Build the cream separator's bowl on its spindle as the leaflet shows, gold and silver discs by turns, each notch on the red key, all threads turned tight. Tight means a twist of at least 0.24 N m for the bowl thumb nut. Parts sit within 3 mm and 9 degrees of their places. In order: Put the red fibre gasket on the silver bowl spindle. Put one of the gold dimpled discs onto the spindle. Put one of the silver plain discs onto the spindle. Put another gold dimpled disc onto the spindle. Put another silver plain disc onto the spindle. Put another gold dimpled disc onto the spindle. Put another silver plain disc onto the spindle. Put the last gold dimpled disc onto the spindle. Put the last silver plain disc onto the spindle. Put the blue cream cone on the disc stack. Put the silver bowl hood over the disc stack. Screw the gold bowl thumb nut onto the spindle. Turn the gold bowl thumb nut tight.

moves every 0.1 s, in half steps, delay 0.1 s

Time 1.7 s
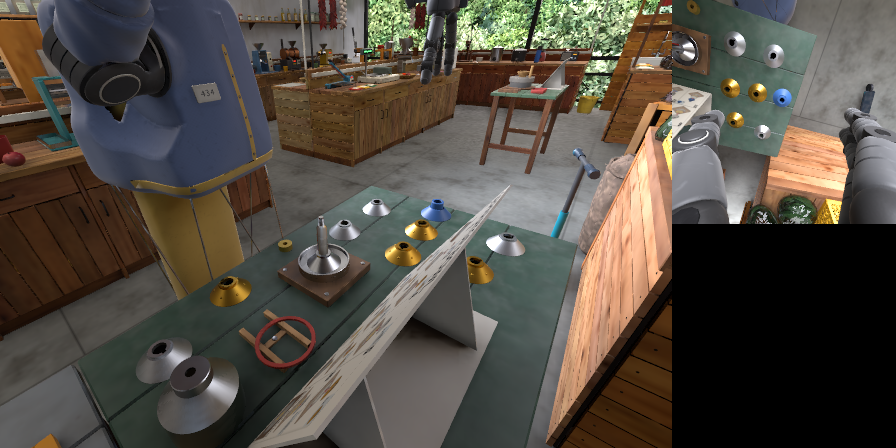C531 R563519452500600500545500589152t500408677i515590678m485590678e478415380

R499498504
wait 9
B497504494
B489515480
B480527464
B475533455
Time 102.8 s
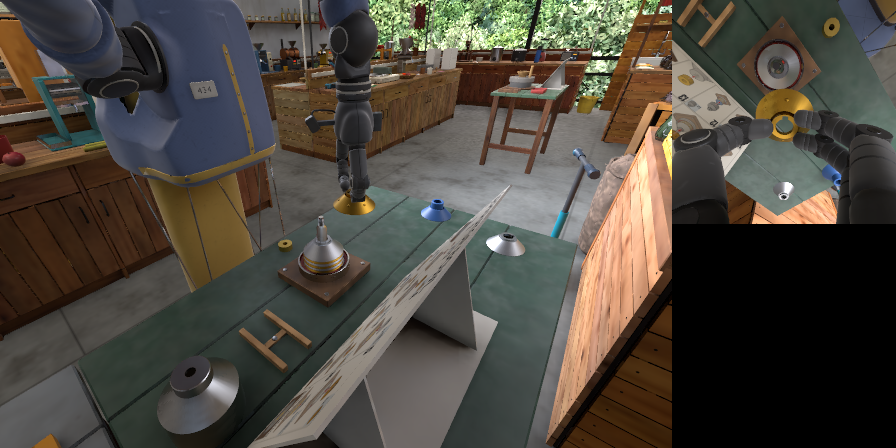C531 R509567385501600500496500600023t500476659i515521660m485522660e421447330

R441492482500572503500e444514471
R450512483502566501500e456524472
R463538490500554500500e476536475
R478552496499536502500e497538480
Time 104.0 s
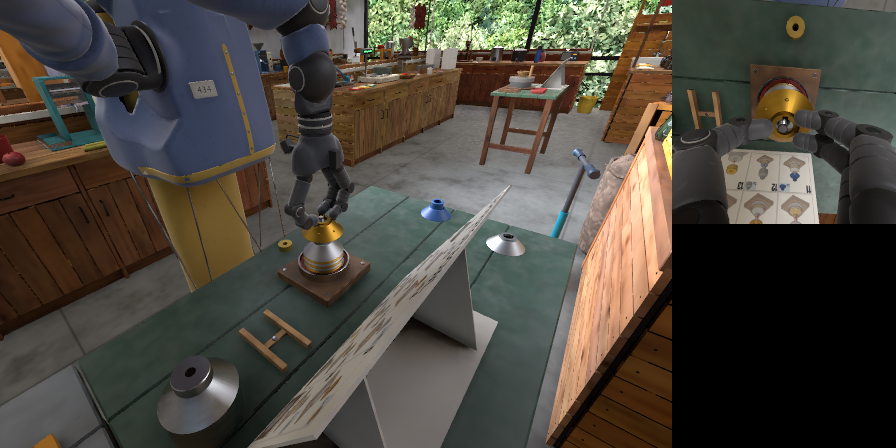C531 R494579381500600500563500578023t500476659i515521660m485522660e411457322

R499500502
R499502502
R499504502
R499506502
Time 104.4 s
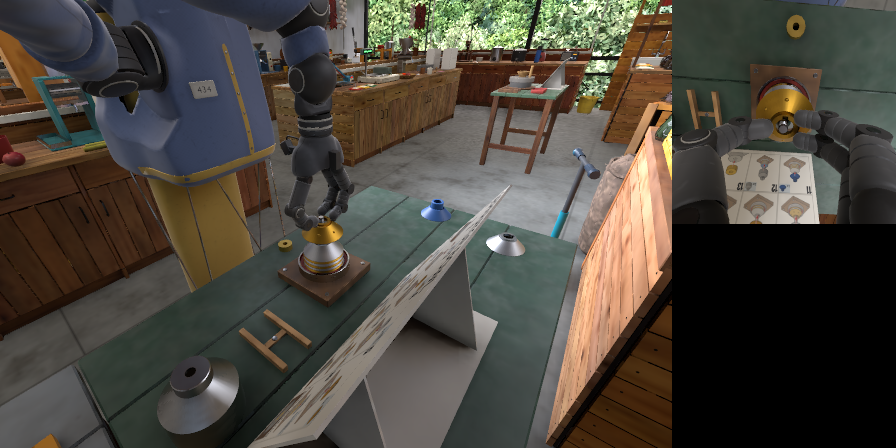C531 R494580380500600500563500578023t500476659i515521660m485522660e411458321

R499508502
R499508504
R499508504
R500508503
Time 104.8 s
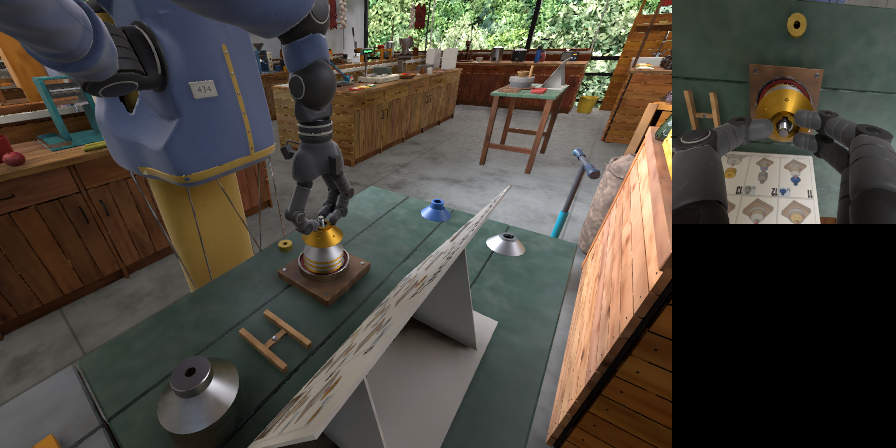C531 R493582380500600500563500578023t500476659i515521660m485522660e412459321

R500508503
R500508503
R500508503i500497499
R500508503e498502499
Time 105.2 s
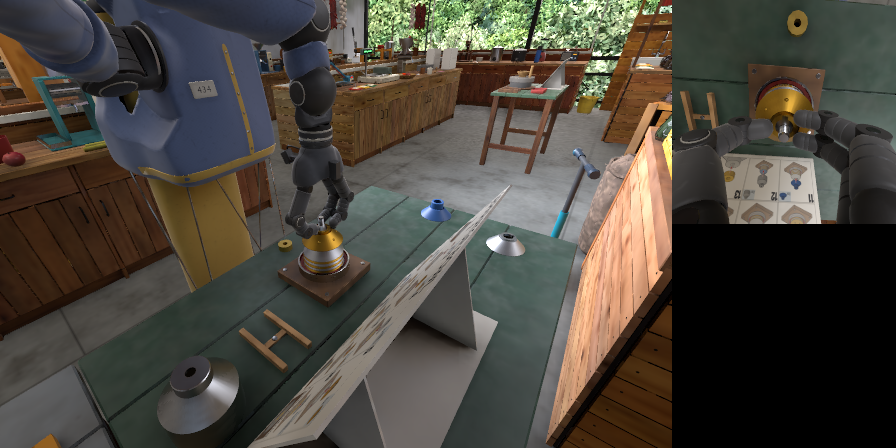C531 R493585380500600500563500578023t500475659i515520660m485522660e412461321

R500508503e500506497
R500508503e501512496
R500510503e501510496
R500508503
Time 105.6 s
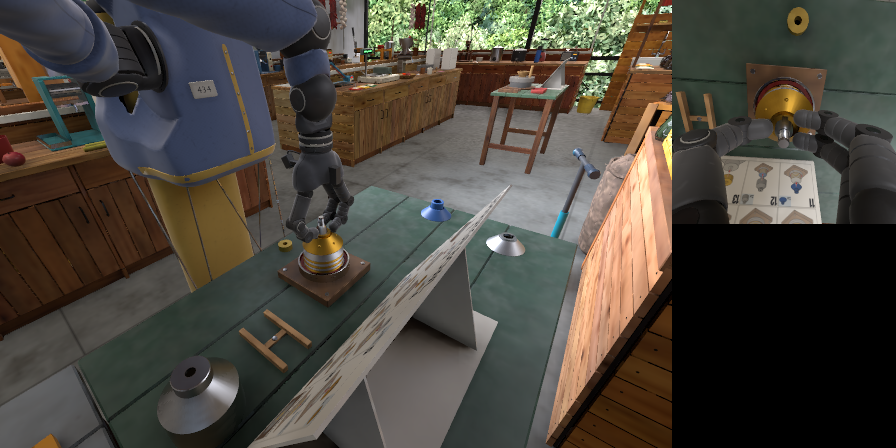C531 R493587380500600500563500578023t500475659i515520660m485522660e413462321

R500506503
R500508503
R500508503t500504499i500498500m500497499
Rt500499500i500499500m500499500
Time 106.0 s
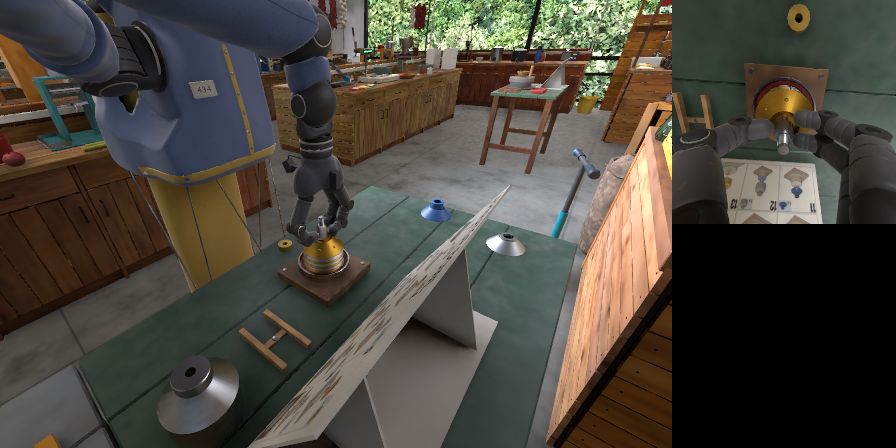C531 R493589380500600500563500578023t500475659i515520660m485522660e414463320

Rt500498500i500502500m500502500
Rt500497500i500503500m500503500
Rt500496500i500505500m500505500
Rt500493500i500509500m500508500
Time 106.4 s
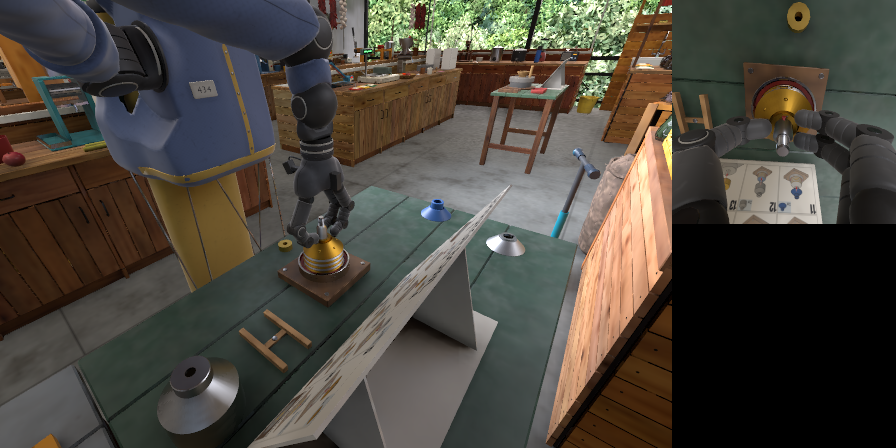C531 R494590380500600500563500578027t500473659i515522660m485524660e414463320

Rt500495500
hold
hold
hold
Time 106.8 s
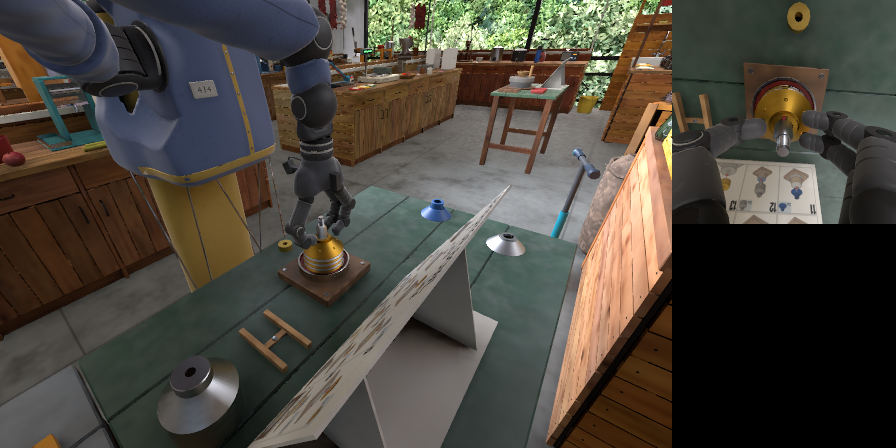C531 R493590380500600500563500578041t500468659i515530660m485531660e414463320

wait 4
R499482502
R499464502500496500500
R500440503500486500500
R502422504500474500500e479452512
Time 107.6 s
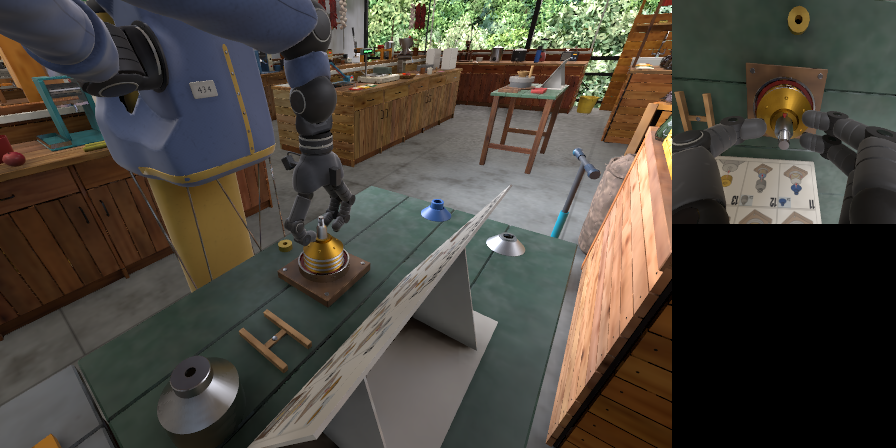C531 R493586380500600500562500579041t500468659i515530660m485531660e413462320

R515422506500458500500
R533438509500446500500
R558466515500436500500
R576488518499430502500e566482536
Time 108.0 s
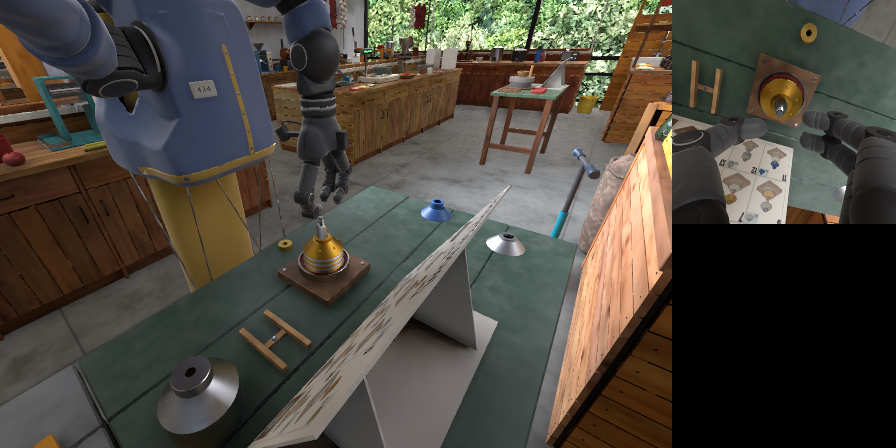C531 R497571381501600500535500594041t500468659i515530660m485531660e411452324

R585504520499428502500e575484540
R585510520500426500500e574494537
R583512519501426498500e570500536
R582514520500426497500e569502538
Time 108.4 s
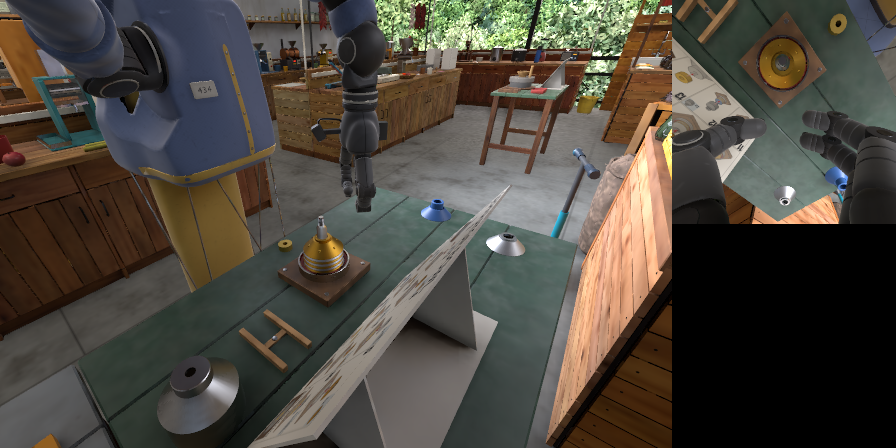C531 R515571385499600500481500598041t500468659i515530660m485531660e427448333

R582514520500428497500e568502542
R583514521500428497500e569498548
R585514520500426497500
R582512520500426497500
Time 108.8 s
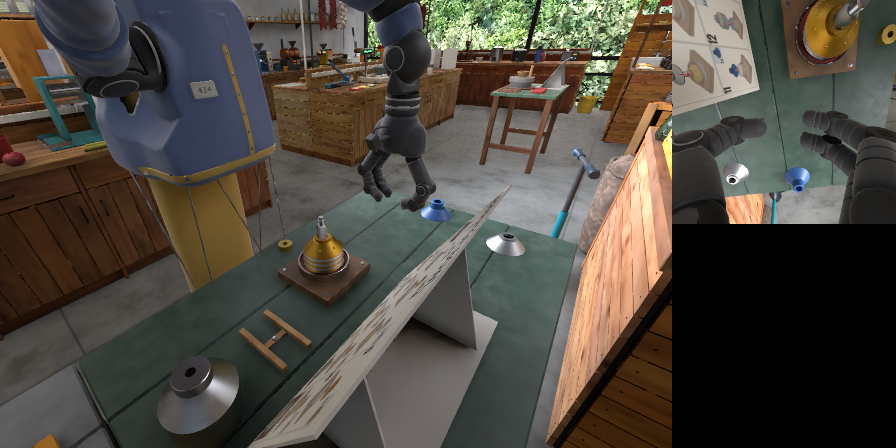C531 R533575388499600500431499572041t500468659i515530660m485531660e444447344

R580514519500426497500
R583514519500428497500e565502560
R583512519500428497500e566502566
R583512521500428497500e564504569
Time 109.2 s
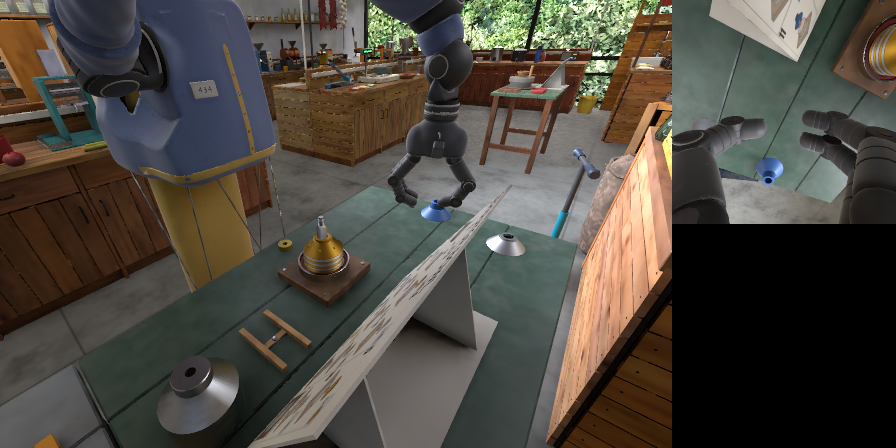C531 R552578392499600500403499524041t500468659i515530660m485531660e459447357

R583514521500426497500
R583512519500426497500
R581512518501428498500
R583514519501426498500
